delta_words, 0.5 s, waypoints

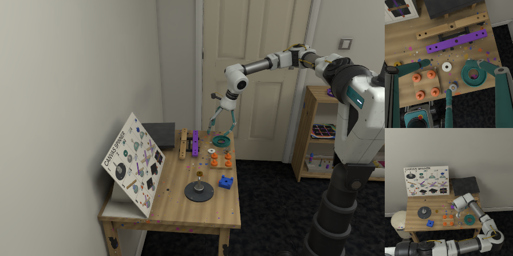R 121 761 1303, -31 95 8, 71 18 68, 93, tips 0 -56 200, 45 26 201, -44 26 201. Base. Camera 900, 0 50 87, 100 0 0

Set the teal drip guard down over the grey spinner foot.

R right 37 down 68 away 80 tipnear 4 tipright 18 open 26t500490499i512507499m487507499 B500500500
